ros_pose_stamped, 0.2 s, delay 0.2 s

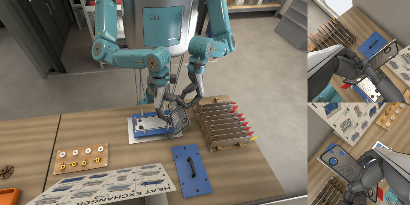R 551 -23 221, 29 72 -64, 18 -69 -70, 71, tips 15 5 125, 24 90 125, 6 90 125. L 522 3 233, 22 -70 -68, -31 -71 63, 4, tips 15 -41 124, 24 -59 125, 6 -60 125. Base. Camera 885 -176 733, -61 11 -79, 16 99 2
right_pose: {position: {x: 0.5514, y: -0.0228, z: 0.2206}, orientation: {x: -0.904, y: -0.026, z: -0.172, w: 0.391}}
right_gripper: {position: 0.0708}
right_thumb: {thumb_x: 0.0151, thumb_y: 0.0046, thumb_z: 0.1246}
right_index: {index_x: 0.0235, index_y: 0.0905, index_z: 0.1254}
right_middle: {middle_x: 0.0064, middle_y: 0.0902, middle_z: 0.1252}
left_pose: {position: {x: 0.5221, y: 0.0030, z: 0.2333}, orientation: {x: 0.910, y: -0.105, z: 0.164, w: 0.366}}
left_gripper: {position: 0.0038}
left_thumb: {thumb_x: 0.0151, thumb_y: -0.0406, thumb_z: 0.1237}
left_index: {index_x: 0.0241, index_y: -0.0592, index_z: 0.1246}
left_middle: {middle_x: 0.0061, middle_y: -0.0595, middle_z: 0.1246}
base: {forward: 0.0000, left: 0.0000, turn_left: 0.000}

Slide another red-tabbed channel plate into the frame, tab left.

right_pose: {position: {x: 0.5458, y: -0.0280, z: 0.2164}, orientation: {x: -0.909, y: -0.065, z: -0.165, w: 0.377}}
right_gripper: {position: 0.0563}
right_thumb: {thumb_x: 0.0164, thumb_y: 0.0236, thumb_z: 0.1241}
right_index: {index_x: 0.0235, index_y: 0.0813, index_z: 0.1259}
right_middle: {middle_x: 0.0062, middle_y: 0.0808, middle_z: 0.1244}
left_pose: {position: {x: 0.5111, y: 0.0370, z: 0.2484}, orientation: {x: 0.914, y: -0.143, z: 0.162, w: 0.344}}
left_gripper: {position: 0.0062}
left_thumb: {thumb_x: 0.0150, thumb_y: -0.0371, thumb_z: 0.1237}
left_index: {index_x: 0.0240, index_y: -0.0598, index_z: 0.1245}
left_middle: {middle_x: 0.0061, middle_y: -0.0596, middle_z: 0.1245}
base: {forward: 0.0000, left: -0.0002, turn_left: 0.000}
